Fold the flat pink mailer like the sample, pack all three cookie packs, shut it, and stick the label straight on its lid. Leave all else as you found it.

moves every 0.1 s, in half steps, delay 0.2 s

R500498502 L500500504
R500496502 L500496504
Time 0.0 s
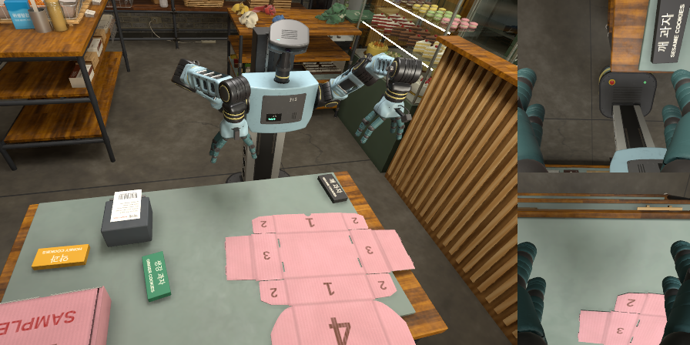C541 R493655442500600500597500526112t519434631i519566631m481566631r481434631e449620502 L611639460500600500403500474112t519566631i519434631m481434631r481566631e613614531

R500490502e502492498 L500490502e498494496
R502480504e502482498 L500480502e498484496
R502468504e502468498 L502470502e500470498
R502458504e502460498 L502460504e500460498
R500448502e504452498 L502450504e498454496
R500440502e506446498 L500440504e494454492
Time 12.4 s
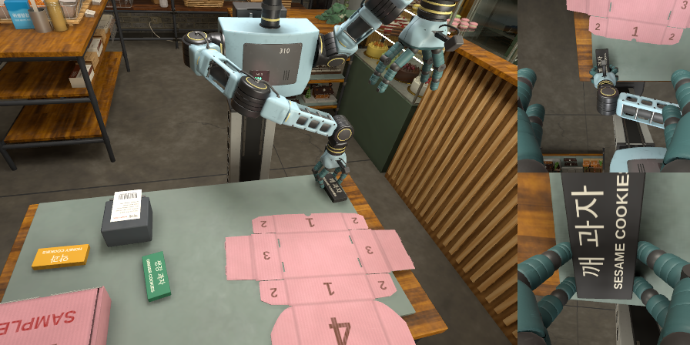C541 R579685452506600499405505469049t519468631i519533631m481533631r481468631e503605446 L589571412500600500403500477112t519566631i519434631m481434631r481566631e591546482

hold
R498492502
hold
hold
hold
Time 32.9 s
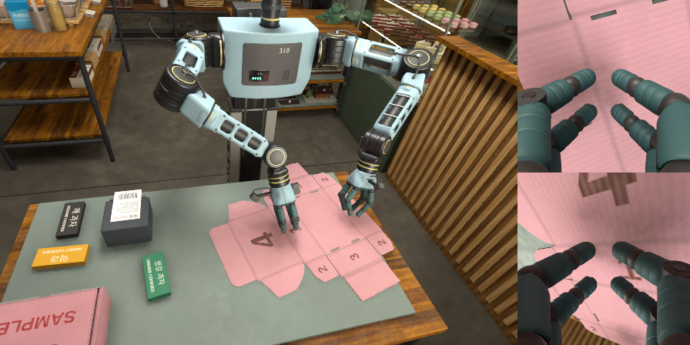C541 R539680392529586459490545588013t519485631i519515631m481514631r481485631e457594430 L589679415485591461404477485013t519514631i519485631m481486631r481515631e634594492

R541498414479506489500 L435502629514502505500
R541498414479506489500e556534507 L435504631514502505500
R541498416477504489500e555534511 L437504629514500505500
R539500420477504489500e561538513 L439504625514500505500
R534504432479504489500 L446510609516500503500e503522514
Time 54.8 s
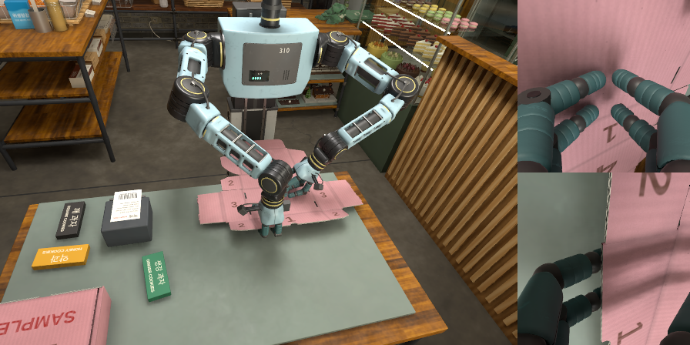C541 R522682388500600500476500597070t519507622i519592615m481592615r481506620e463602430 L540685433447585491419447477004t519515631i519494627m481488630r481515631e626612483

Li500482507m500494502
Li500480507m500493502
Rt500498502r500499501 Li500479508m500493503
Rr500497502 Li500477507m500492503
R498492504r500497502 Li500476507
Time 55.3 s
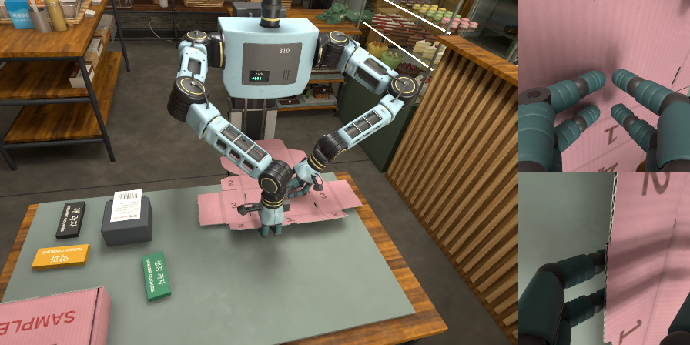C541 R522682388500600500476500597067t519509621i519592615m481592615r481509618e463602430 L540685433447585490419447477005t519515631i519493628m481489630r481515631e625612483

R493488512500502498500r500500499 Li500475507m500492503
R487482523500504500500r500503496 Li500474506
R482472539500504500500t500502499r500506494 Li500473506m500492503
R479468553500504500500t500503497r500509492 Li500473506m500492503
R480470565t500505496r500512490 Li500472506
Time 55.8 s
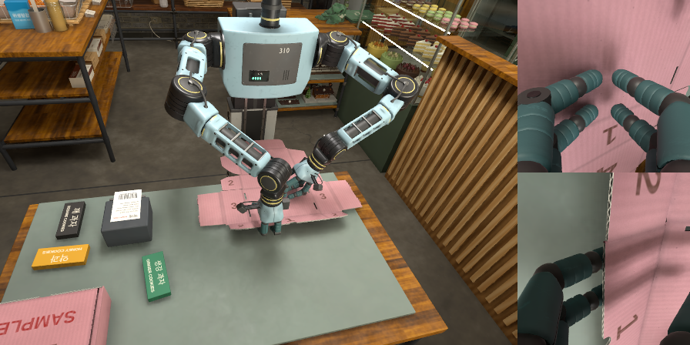C541 R522681390500600500477500597070t519506624i519592615m481592615r481503622e461600430 L540685433447584490419447477008t519515631i519491630m481487631r481515631e625612483

R482480571t500505495r500513489e458470504 Li500471505
R484492573 Li500471505m500492503e494500494
R484506571 Li500471504m500492502
R486522567t500496504r500496504
R487530557t500494507r500491508 Li500471504
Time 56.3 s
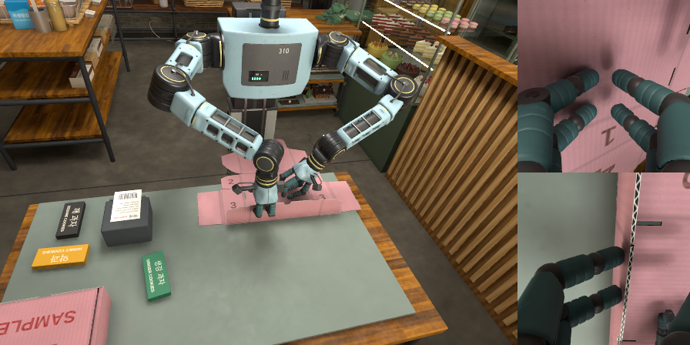C541 R518677402500600499479501598067t519510620i519592615m481592615r481510616e452594430 L539685434447584491419447477010t519515631i519488631m481486631r481515631e625613483

R492522538t500491509r500488509 L502512508502500498500
R497504518t500493507r500493505 L499508510502502498500i500471504
R500474504t500496503r500501499 L499494516502504498500i500471503
R500452498t500499501r500504497 L497480518504504500500i500471503m500494502
R500442498r500505496 L497472518
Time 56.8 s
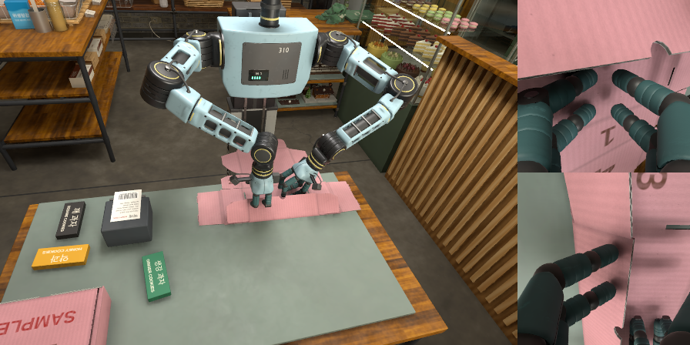C541 R516679412500600499478501598073t518504626i519592615m481592615r481502622e448593431 L539685434447584490418447478012t519515631i519487631m481485631r481515631e625612483

R500448504t500501499 L497470512m500503499
R500468506t501500500r500504497 Li500488500m500506498
Rr500502499 Li500501500
Rt500499501r500501500 Li500519498
Rr500499501 Li500523497
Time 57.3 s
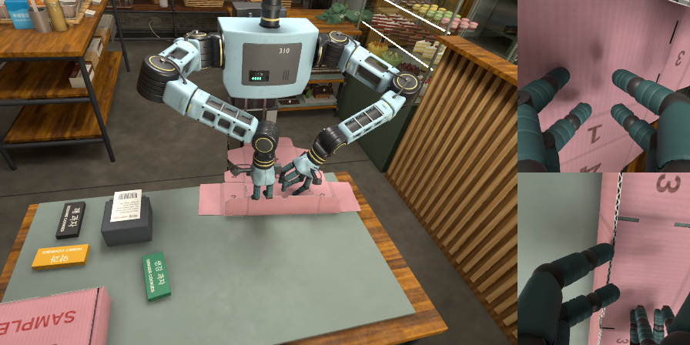C541 R516670412500600500478500598075t519501628i519592615m481592615r481507619e446589431 L539680436447585492418447479037t519515631i519461634m481482632r481515631e626610484

L500498504i500519497
Rt500499500
Rt500495502i500490507m500490507r500490507 Lt500503501i500502499m500498500r500503500
R498494508i500462516m500462516r500478512 L502500500t500511501i500491500m500489500r500511500
R495486516500496498500 L504500498t500511500i500490500
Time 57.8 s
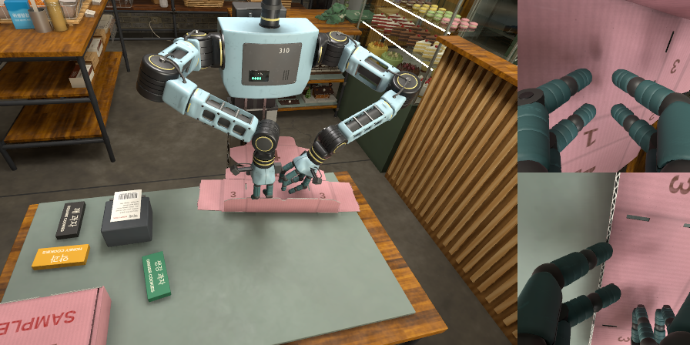C541 R516669412500600500478500598077t519500629i519592615m481592615r481508619e446589431 L539679436447585493418447478015t519515631i519483632m481485631r481515631e626609484

R493480524496484494500 L508500494
R492480528495466488500i500483502m500483502 L514498493
R490486528491450481500i500486500m500486500 L516498493
R489492525489440477500i500487500m500487500 L519498491
R489496523487434475500i500487500m500487500 L519498491
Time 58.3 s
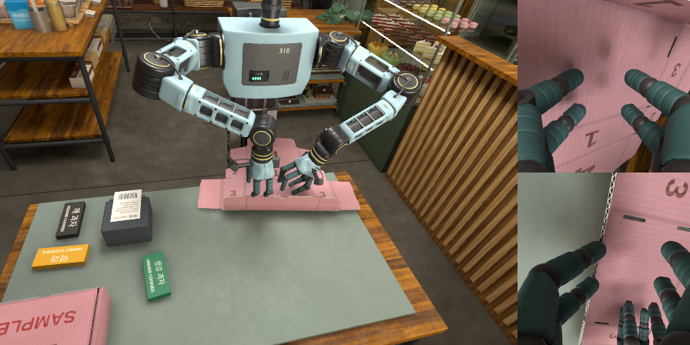C541 R515667415503600498470503596045t519495631i519555631m481555631r481487630e442588432 L540679435447585493418447478035t519526631i519474631m481475631r481525632e627609484

R489498521487432475500i500487500m500487500 L519498489
R489500521487430475500i500487500m500487500 L519498491500498500500
R489500521487430475500i500488500m500488500 L521498491
R489500521487430475500i500488500m500488500 L521498491
R489500521487430475500i500488500m500488500e452518527 L521498491
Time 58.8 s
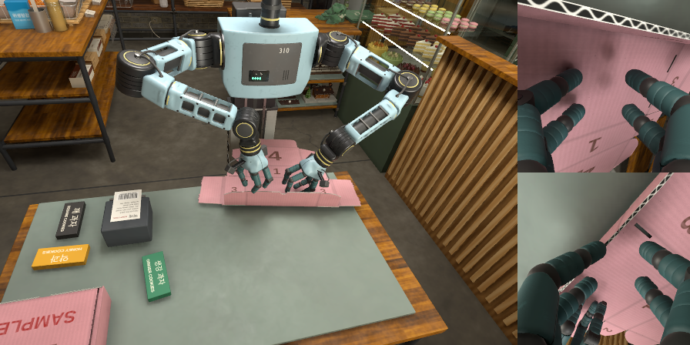C541 R513666419522597496432519571026t519495631i519536631m481536631r481486631e429590437 L544679432447585493418447478036t519526631i519474631m481474631r481526632e628609485

R491498520487430475500i500488500m500488500e458516526 L519498489
R491500520489430473500i500488500m500488500e460516526 L519498489
R491500520489430473500t499499497i500490497m500491497r500510496 L519498489500498500500
R491502520487430473500t498508493i500479491m500482492r500521490 L521498489i500499500
R493512520487436477500 L521498489
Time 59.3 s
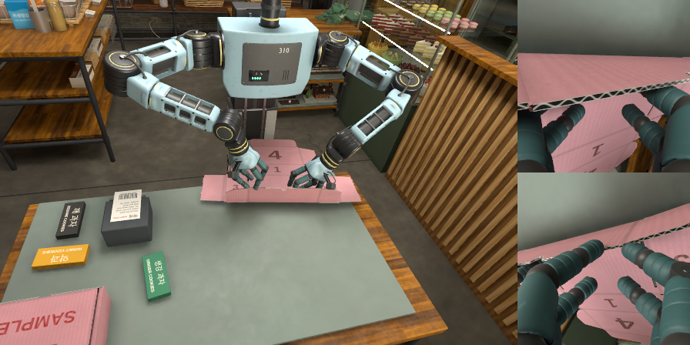C541 R511666423540592503411538527014t521492632i519522632m481519631r481486631e419594443 L549679430447585493418447478035t518526631i519475631m481474631r481526632e629609487

R495528518489446481500t494509495i500489496m500495498r500507497 L521500487
R495540510493462488500t497492502i500509503m500511504r500487505 L517500491
R498542504496478492500i500506505m500505504 L510498495
R498530502t500492503m500503503 L506498498
R500516502r500495502
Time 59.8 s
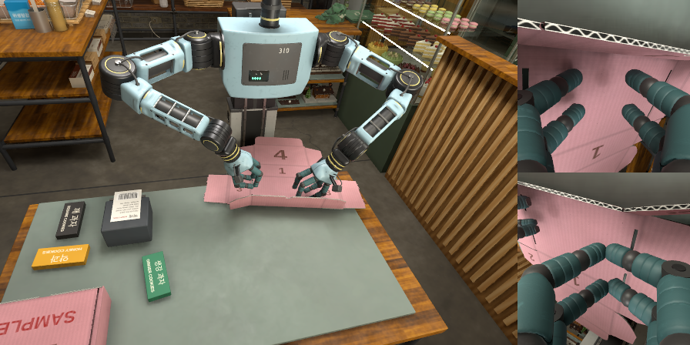C541 R510669427550585515416552486000t519494628i519510627m481512628r481496627e415599446 L553679428447584492418447477036t519526631i519474631m481474631r481526632e629609488

hold
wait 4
R500500500
hold
hold
hold
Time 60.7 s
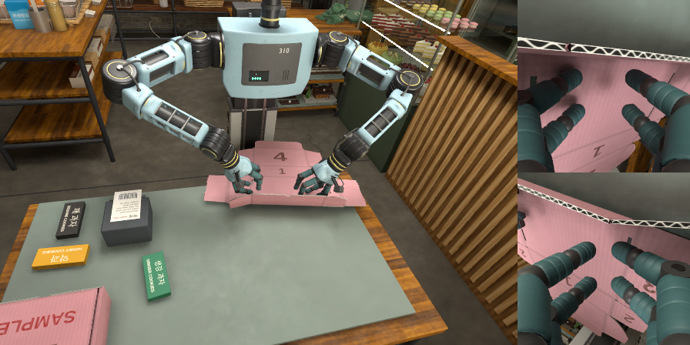C541 R510673427551585517417553482012t519486631i519514631m481515631r481486631e416601445 L553679427447585492418447477036t519526631i519474631m481474631r481526632e630609488

R506508502 L502502502
R512520505 L502506502
R520536507 L504512500
R524546507 L504516500
R520546503 L504516500
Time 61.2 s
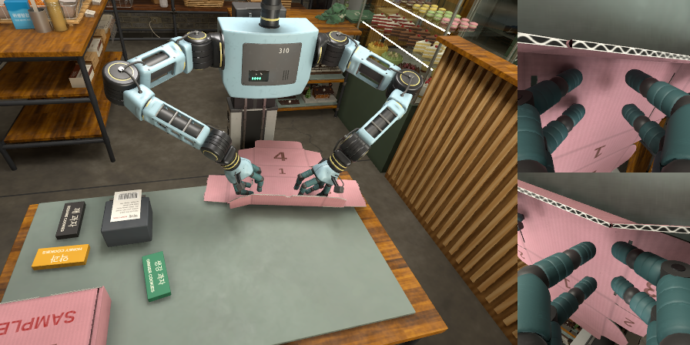C541 R511676427551585517417553482012t519486631i519514631m481515631r481486631e417601445 L554679427447585492418447477036t519526631i519474631m481474631r481526632e630609488

R514538499 L504516498
R509524480 L507510488
R508512464 L507506478
R511504451e527502483 L508502468
R511500447 L508500464
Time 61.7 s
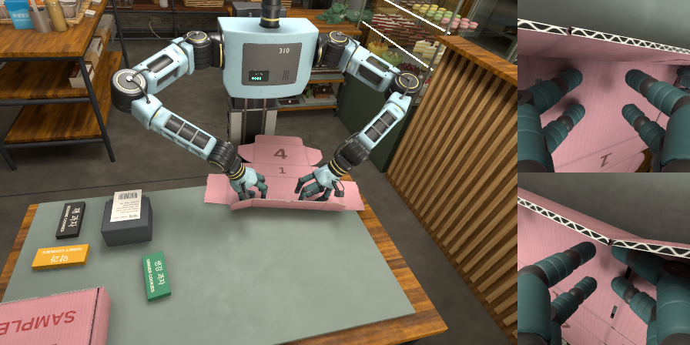C541 R515684425551585517417553482012t519486631i519514631m481515631r481486631e422605442 L555682426447584492418447477036t519526631i519474631m481474631r481526632e629611487

R511498445 L508500464
R511498445 L508500464
R511498445 L508500464
R509500446 L508500466
R509500448 L505500474
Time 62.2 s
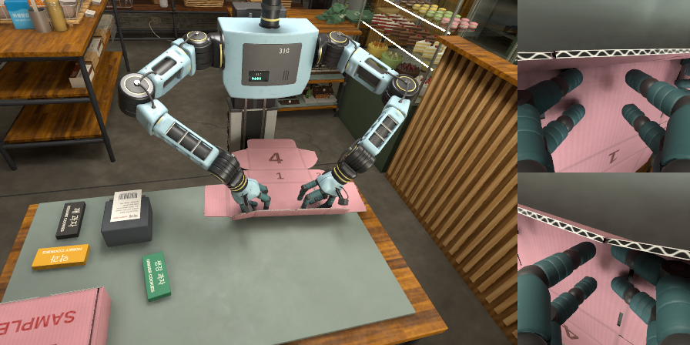C541 R517684414550585517417553482012t519486631i519514631m481515631r481486631e427606438 L557683418447585493418447477036t519526631i519474631m481474631r481526632e626612484

R508498456i500501500 L505498484
L502492502
R504494494 L503486520
R503490514 L511478549498498504500e534480536
R503486524 L520472575496498508500
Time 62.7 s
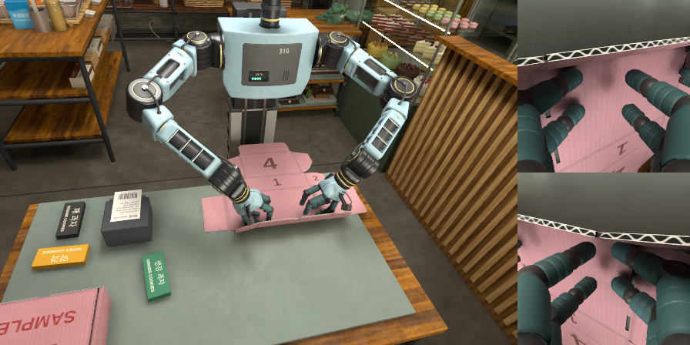C541 R519684404551584517417553483012t519486631i519514631m481515631r481486631e433608436 L558682414447585492418447477036t519526631i519474631m481474631r481526632e624613481

R504484528 L532474602493500518500
R506484530 L543482621490500528500
R510486533 L551488631488500533500
R514488539 L553490633488500535500
R516492543 L553490635488500535500
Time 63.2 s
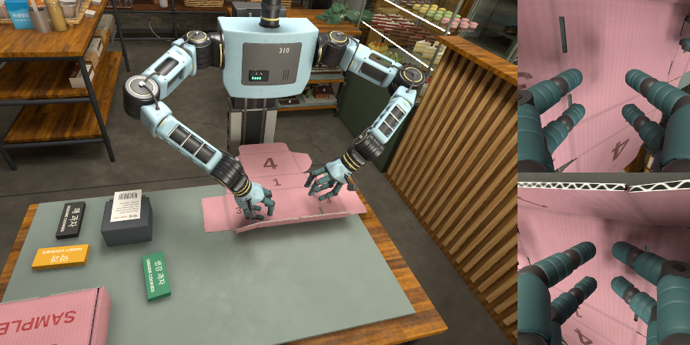C541 R520681409551585517417553482013t519486631i519515631m481515631r481486631e431606436 L563678432438578488425437479036t519526631i519474631m481474631r481526632e635609497

R518494545 L551492635490500535500
R519496545 L547498633490500535500
R521496545 L541506630488500535500
R521496545 L527524624488500537500
R519496545 L513542619488500539500
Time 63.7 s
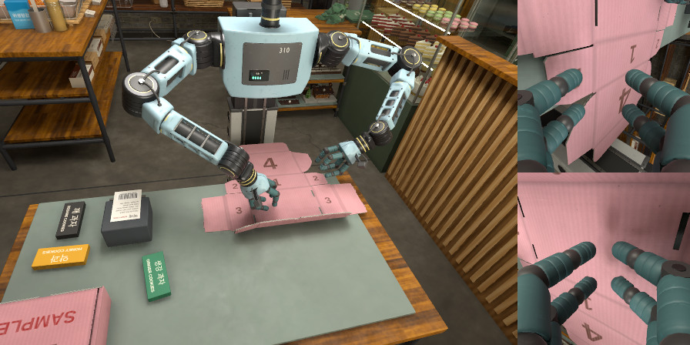C541 R524680418551585517417553482013t519486631i519515631m481515631r481486631e431605436 L574676460421559481443419485036t519526631i519474631m481474631r481526632e642605529

R519498545 L498564612490500539500
R520498541e514492493 L486574603490500537500
R516498535e514490493 L483564581492500530500
R511498525 L487546555495500520500
R503496514 L490524530497502510500
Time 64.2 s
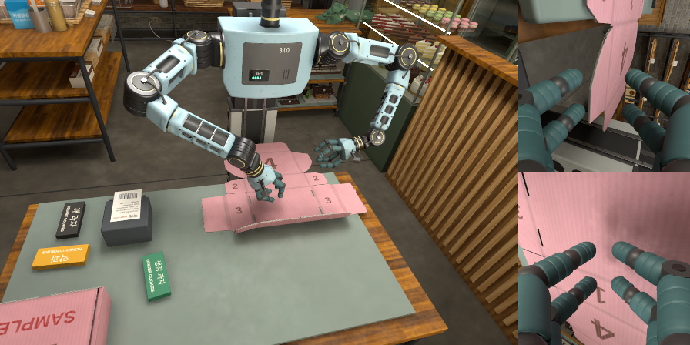C541 R529679427551585517417553482013t519486631i519515631m481515631r481486631e432604436 L575686484408532477469405492036t519526631i519474631m481474631r481526632e641604537

R500498508
hold
hold
hold
hold
hold
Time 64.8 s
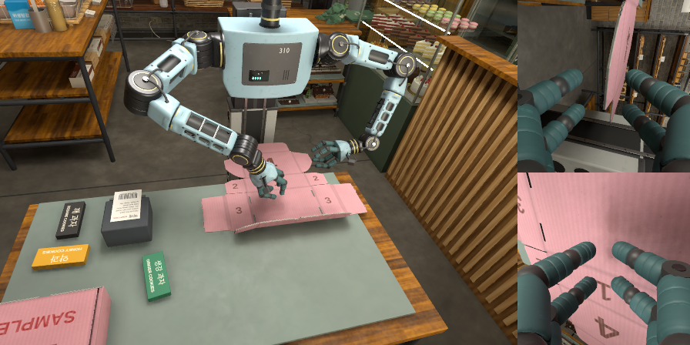C541 R530679429551585517417553482013t519486631i519515631m481515631r481486631e433603435 L574691489406526477475403494036t519526631i519474631m481474631r481526632e641609534

L498498502
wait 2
L480500497t500495500i500505500m500506500r500494500
R500500502 L458500492
R500500504500502500500 L429502484t500495500i500505500r500494500
R500502504 L409504479500502500500t500495500i500505500m500506500r500494500e496532466
R500504506 L401506478t500495500i500505500m500506500r500494500e494536460
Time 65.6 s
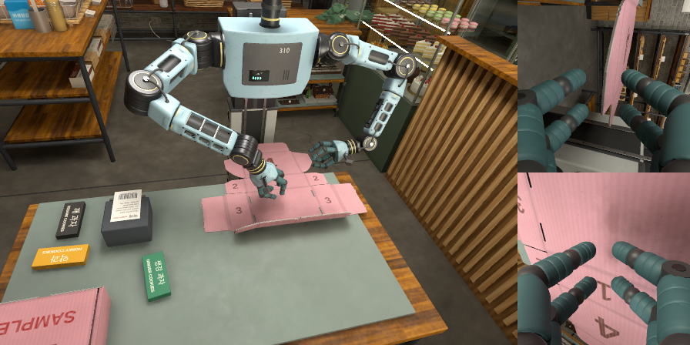C541 R530679429551585517417553482013t519486631i519515631m481515631r481486631e433603435 L570691488406526477475403494028t519522631i519478631m481478631r481521632e641610534

R500506504500502500500 L409504481t500495500i500505500m500506500r500494500
R500510504 L437504488t500495500i500505500m500506500r500494500
R500512504 L464502494t500495500i500505500m500506500r500494500
R500516502 Lt500495500i500505500m500506500r500494500
R500516502 Lt500495500i500505500m500506500r500494500
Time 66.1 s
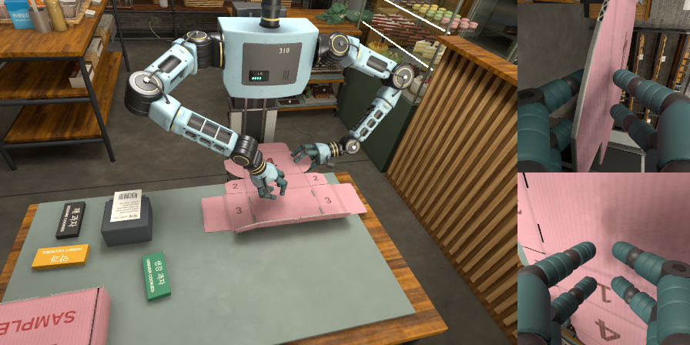C541 R530681430551585516417553484013t519486631i519515631m481515631r481486631e434603435 L552692484406526478475403494014t519515631i519484631m481486631r481513632e639617527

R498518502 Lt500501500i500505500m500506500r500494500
R498518502 L498498502i500505500m500503500r500495500
R498518502 L498492502504500502500i500505500m500501499r500499499
R498516502 L498484500510500505500i500505500
L498468498522500507500t500493498i500508496m500512495r500487494
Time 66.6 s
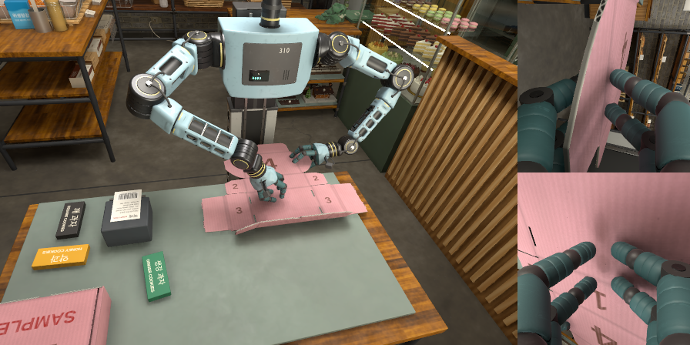C541 R530684430551585516417553484011t519486631i519513630m481515631r481486631e434605435 L551692484406526478475403494005t519513631i519491631m481491632r481508633e639618526

Ri500504502 L500452496531500512500t500482492i500524485m500529484r500471483
Ri500506503 L503442490539500514500t500474484i500536471m500540469r500459468
Ri500507503m500504502 L503438486543498516500t500475483i500538467m500542464r500458464
Ri500508504 L505438482545498517500t500477485
R500506504i500509504m500505502 L505438478545498517500t500478486
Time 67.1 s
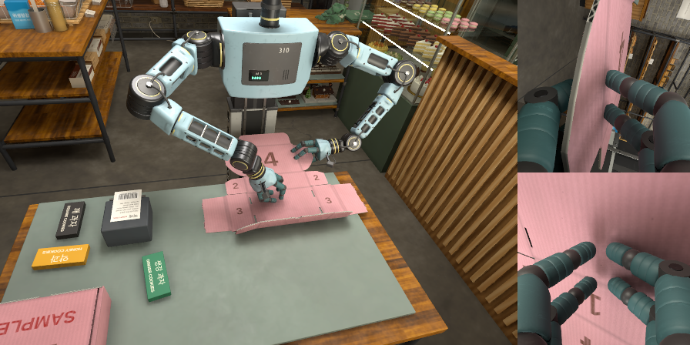C541 R530686429551585516417553484008t519486631i519510629m481511630r481486631e435606435 L551684483404523483482405475000t518507629i519494630m481493631r481506631e640614527

Ri500510504m500506502 L505438474543496516500r500459465
Ri500511504 L506440470543496516500
Ri500512504m500507502 L506444466543494516500
Ri500513505m500508503 L506446462543494516500
Ri500514505 L506450460543494514500
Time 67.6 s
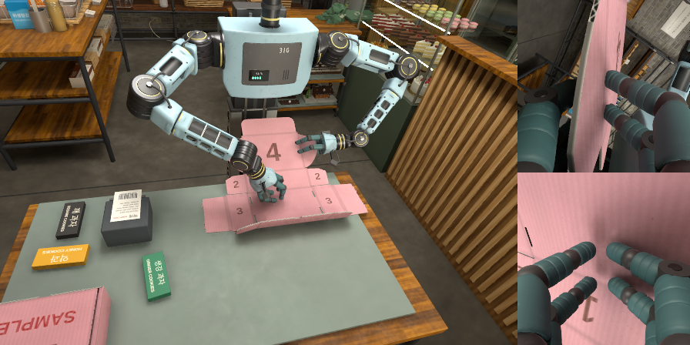C541 R530685429551585515417553483008t519486631i519510629m481512630r481486631e435605435 L553671478402516488493417444000t518507628i519494630m481494631r481506631e641610528

Ri500515505m500509503 L508452456543494514500
Ri500515505 L509454452543494514500
Ri500516504 L509458448543494514500
Ri500517504m500509502 L511462447545492515500
Rm500510502 L511466445545492513500e499496474
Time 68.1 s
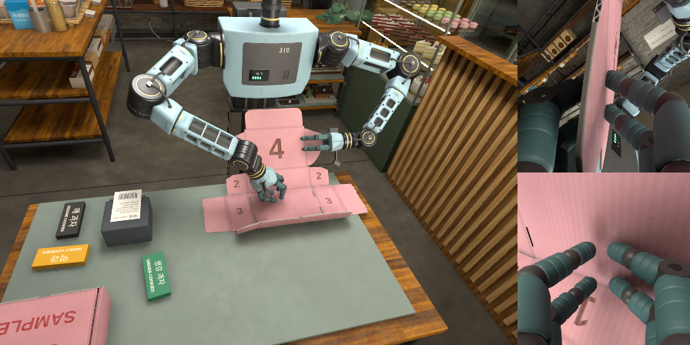C541 R530685429551585515417553483009t519486631i519511630m481513631r481486631e435605435 L555660470401509490503440420000t518507628i519495630m481494631r481506631e642608526

Ri500518505m500510503 L511470443545492513500e500494470
Ri500518505 L511476441543492510500t500479487i500538467
R498510504i500519505m500510503 L511480441543492510500
L511484439543492510500
Ri500520505m500510503 L511490439543492510500
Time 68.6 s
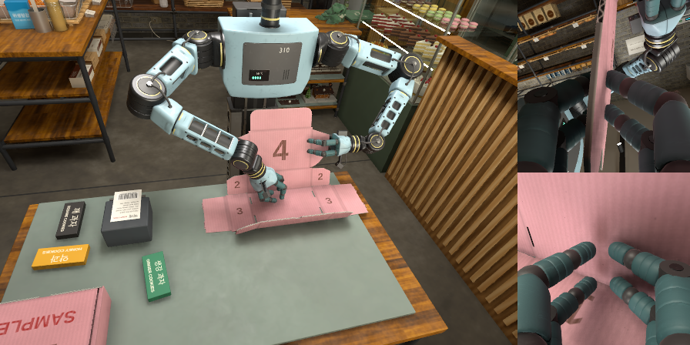C541 R530685429551585515417553483010t519486631i519512630m481514631r481486631e435605435 L557654458401502487511471405000t518507628i519495630m481494631r481506631e641608520

L511494443540492508500
R498508504i500521505 L507504454530494502500
R496504504 L504510466518496495500
R492486502i500521504m500510502 L501514480508496492500
R482470499502500498500i500521504 L499516488
